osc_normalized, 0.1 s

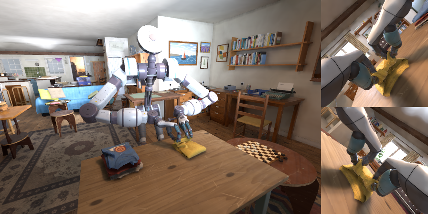R 578 35 823, 59 14 -79, 59 59 55, 0, tips 23 53 151, 30 74 155, 6 71 153. L 552 143 823, 60 14 -79, -79 26 -55, 2, tips 23 -51 151, 30 -75 155, 6 -72 154. Base. Camera 1388 -336 1308, -92 30 -27, 31 95 -2

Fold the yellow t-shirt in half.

[-0.007, -0.001, 0.000, -0.007, 0.010, -0.001, 1.00, -0.008, -0.071, 0.020, -0.003, 0.038, 0.012, -0.002, 0.025, 0.006, -0.010, 0.001, -0.005, 0.000, 0.000, 0.000, 1.00, -0.007, 0.076, 0.019, 0.000, -0.050, 0.013, -0.002, -0.025, 0.005, 0.000, 0.000, 0.000]
